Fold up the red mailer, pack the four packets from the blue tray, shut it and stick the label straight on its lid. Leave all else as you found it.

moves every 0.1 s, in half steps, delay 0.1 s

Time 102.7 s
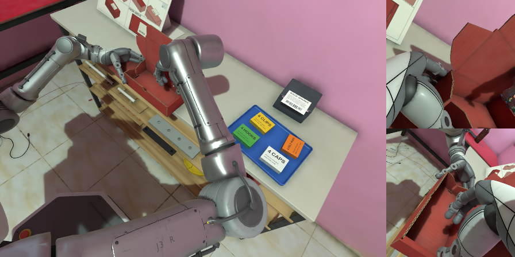C558 R489630377506599512423497564048t513519634i525583636m507583635r489543572e524600273 L457642403572527436435495424104t509511633i526390635m506388635r489386631e347654353

R477536519515500494500
R489562506
R496568501 Lt502483504
R498560500
R498544498
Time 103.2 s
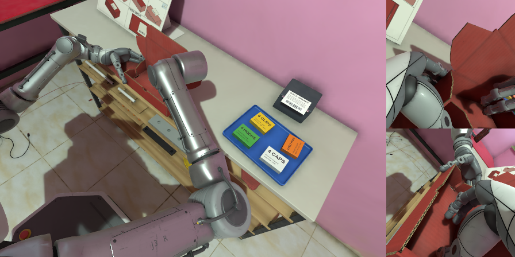C558 R485643381510597521423494564048t513519634i525583636m507583635r489543572e519609273 L457642403572527436435495424104t509511633i525390635m506388635r489386631e347654353

R498530498 Lt502484504
R498520498 Li498514503
R501520496
Lt502483504i500514503
Ri501502501
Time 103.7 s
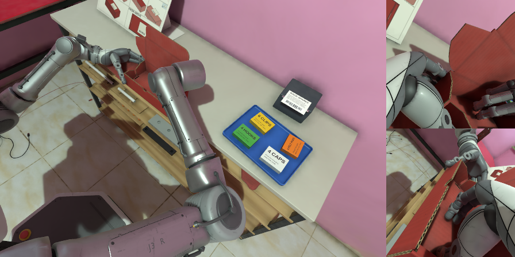C558 R484647382509597522423493563047t513519634i525581635m507583635r489543572e518613272 L457643403572527436435496425104t509512633i523390635m506388635r489386631e347654353

Rt500500501 Lt502482504i501514503
hold
Ri501503501 Lt502484504i502510503m500498499r500499499
R500520498 Lt502489503i502505502m500495498r500495497
Lt501494500i502497499m500491495r500492495
Ri501504501 Lt500500499i502502500m500490494r500491495
Lt499508496i502496497m500490493r500489493
